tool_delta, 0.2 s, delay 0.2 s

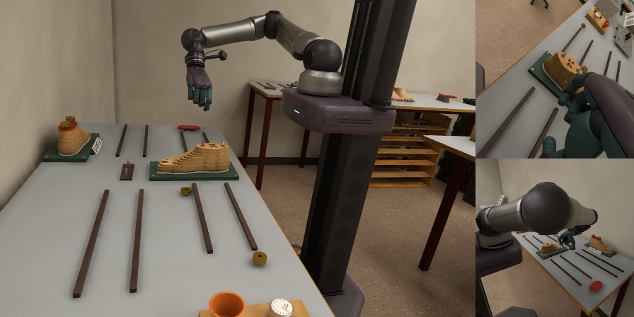R -93 242 1054, -1 100 0, 37 0 -93, 29, tips 16 16 107, 16 78 108, 6 43 75, -10 40 66, -21 39 59. Base. Camera 378, 3 35 93, 100 -10 0

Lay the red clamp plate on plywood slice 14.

R514359517502501511498t500501499i500499499m500500499r500499500l500500499 B500500500
